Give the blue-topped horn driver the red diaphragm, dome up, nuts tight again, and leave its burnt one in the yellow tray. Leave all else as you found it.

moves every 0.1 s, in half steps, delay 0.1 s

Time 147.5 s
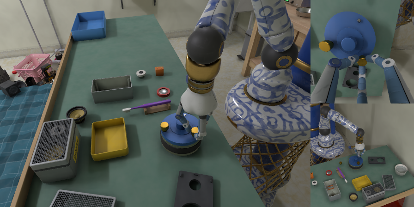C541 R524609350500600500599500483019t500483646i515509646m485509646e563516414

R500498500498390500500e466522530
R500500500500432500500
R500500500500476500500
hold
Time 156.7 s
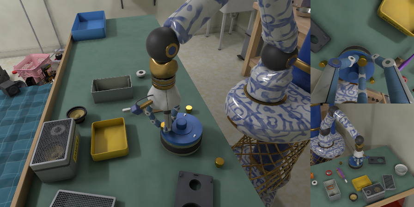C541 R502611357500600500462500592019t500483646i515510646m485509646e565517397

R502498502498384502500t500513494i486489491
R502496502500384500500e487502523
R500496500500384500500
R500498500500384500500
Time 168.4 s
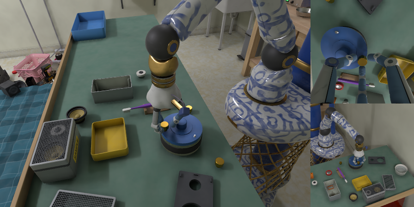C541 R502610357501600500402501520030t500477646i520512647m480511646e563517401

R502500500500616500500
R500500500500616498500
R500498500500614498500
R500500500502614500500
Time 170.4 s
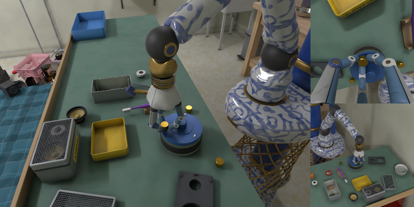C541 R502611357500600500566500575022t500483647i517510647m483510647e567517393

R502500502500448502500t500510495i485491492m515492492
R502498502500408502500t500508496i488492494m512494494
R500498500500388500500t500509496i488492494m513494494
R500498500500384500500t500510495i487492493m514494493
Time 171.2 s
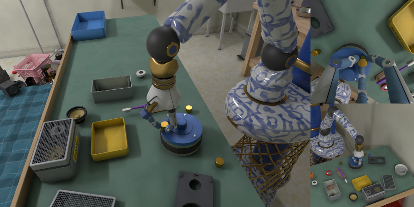C541 R502611357500600500434500576019t500483646i515510646m484508646e564517398

R500496500500384502500
R500496500498384502500e487502525
R498496500498384500500
R498496500500384500500
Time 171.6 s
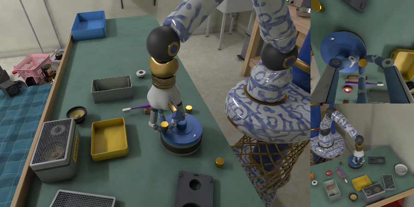C541 R502611357500600500400500500019t500483646i515510646m484508646e561518402

R500496500500382502500
R500496500498384502500i486489491m517494491
R500496498498384502500
R500494498498384502500
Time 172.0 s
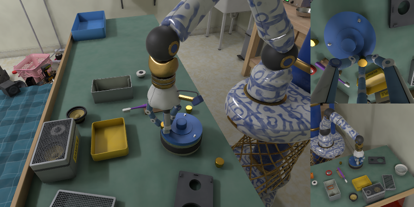C541 R502611357500600500436500423019t500483646i515509646m484508646e559519406

R500494498500384500500
R500494498500384502500e481512526
R500494498498384502500
R502494500498384502500
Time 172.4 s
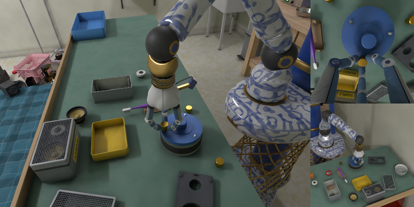C541 R502611357500600500516500401019t500483646i516509646m485508646e555521412

R502494500500384502500
R502494500500384502500
R502494500500384500500
R502494500500382500500
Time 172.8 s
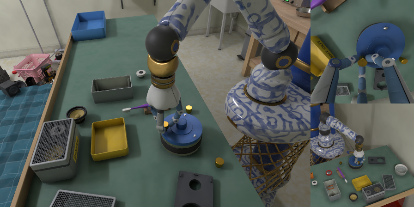C541 R502611357500600500586500448019t500483646i516509646m485508646e551524416

R502494500498384502500e476522531
R502494500498392502500
R502494502500432502500
R502494500500476500500
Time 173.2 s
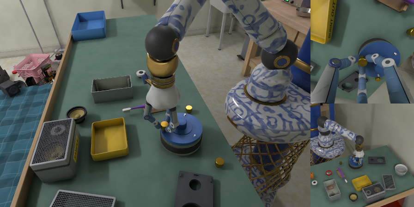C541 R502611357500600500598500518019t500483646i516509646m485509646e547528421

hold
Rm515494492
Rt500509495i489493494m512495494
R502496502t500503498i496497498m504498498
R502498502500504500500t500499500i501500500m499500500
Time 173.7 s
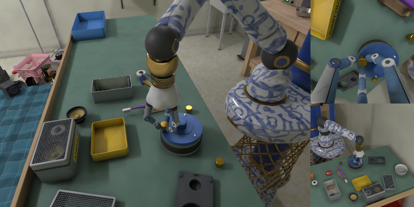C541 R502611357500600500598500519019t500482646i516509646m485509646e547528422

R502496502500512500500t500499500i501501500m499501500
R500494500500526500500t500499500i502501500m499501500
R500496500500562500500t500498500i502502500m499501500
R500498500500596498500t500498500i503502500m498501500
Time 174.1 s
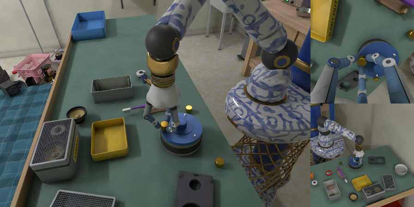C541 R502610357500600500600500503024t500480647i518509647m483510646e549526420

R502500500500610498500i502501500
R500500500502614498500t500498500i501501500m498501500
R500500500502614498500
R500498500500614498500m499501500e515488478
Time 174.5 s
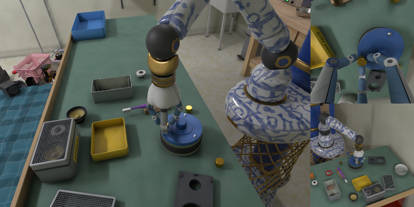C541 R502610357500600500571500429029t500478647i520511647m481511646e554522414

R500498500500614498500
R500500500500616498500
R500500498502614498500
R500500500502614498500
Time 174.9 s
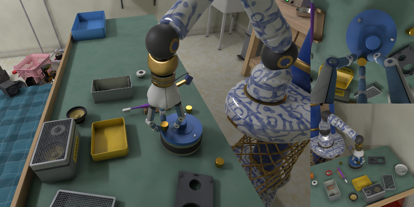C541 R502610357500600500493500400030t500477647i520511647m480512646e557520409

R500500500500614500500
R500500500500616500500
R500498502500614498500e510496485
R500500502500614498500
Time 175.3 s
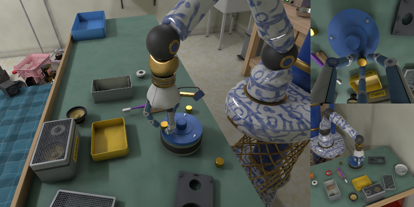C541 R502610357500600500420500440030t500477647i520511647m480512646e560518405

R500500502500614498500
R500498498502616498500
R500500498502616498500
R500500500500614500500
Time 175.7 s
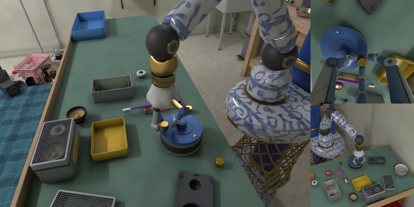C541 R502610357501600500402501521030t500477647i520511647m480512646e563517400

R500500502500614500500
R500500502500614500500
R500500500500614500500e507498489
R500498500500614498500
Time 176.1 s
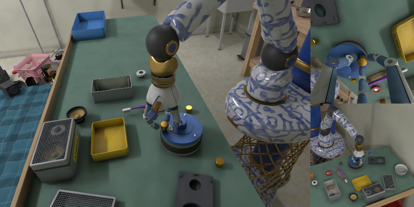C541 R502610357500600500450500587030t500477647i520511647m480512646e565517397

R500500500500616498500
R500502498502616498500
R500502500502614500500
R500502500500606500500
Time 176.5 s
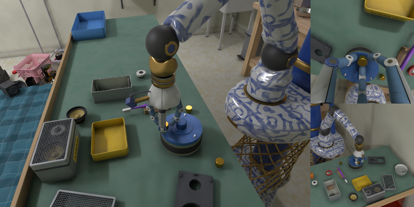C541 R502610357500600500534500594030t500477647i520511647m480512646e567517393

R502502500500568500500
hold
R500500500500504500500
hold
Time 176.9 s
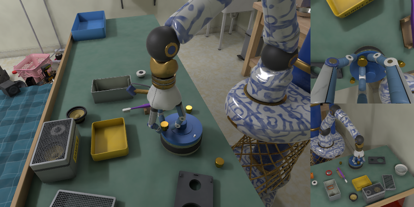C541 R502611357500600500568500573030t500477647i520511647m480512646e568517392

Rt500503500i497499500m502499500
R500498500500498500500t500505500i496498500m504498500
Rt500505500i496498500
R500500500500498500500t500505500i496497500m504497500
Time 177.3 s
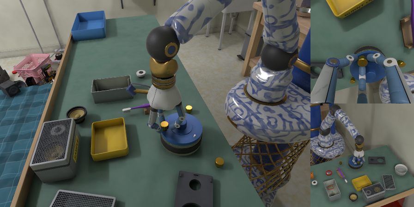C541 R502610357500600500568500573024t500480647i518510647m482510646e568517392

R500500500500496500500t500503500i500499500m504497500
R500500500500494500500t500501500i498499500m500499500
R500500500500486500500t500506497i492495496m506497497
R500500500500448500500t500510495i487492493m511494494
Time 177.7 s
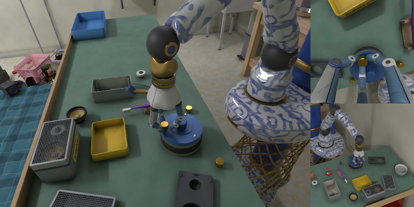C541 R502610357500600500565500576022t500482647i517510647m484509647e568517392

R500500500500408500500i487492493m512494494
R500498500500388500500t500510495i487491493m512494493
R500498500500384502500t500511495i486490492m514493492
R500498502500384502500t500512494i485489491m516492491e489498523
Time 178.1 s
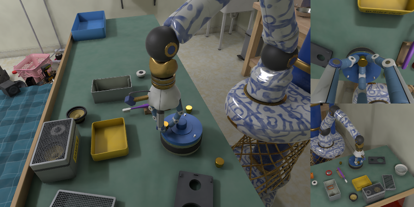C541 R502611357500600500504500600019t500483646i515510647m484509646e566517395

R500498502498384502500i484489491
R500496500498384500500
R500496500500384500500
R500496500500384502500
